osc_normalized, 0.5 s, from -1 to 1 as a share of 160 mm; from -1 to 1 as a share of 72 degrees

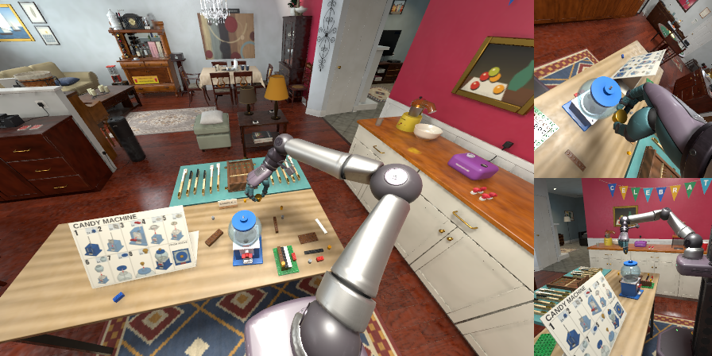R 520 72 314, 0 0 -100, -21 98 0, 22, tips 15 28 124, 24 65 125, 6 65 125, -10 43 56, -22 42 51. Base. Camera 25 136 853, 73 -15 -66, -20 -98 0

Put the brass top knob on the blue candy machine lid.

[-0.236, 0.328, -0.061, 0.001, 0.002, 0.180, 0.86, 0.000, 0.000, 0.000, 0.000, 0.000, 0.000, 0.000, 0.000, 0.000, 0.000, 0.000, 0.000, 0.000, 0.000, 0.000, 0.000, 0.000, 0.000]
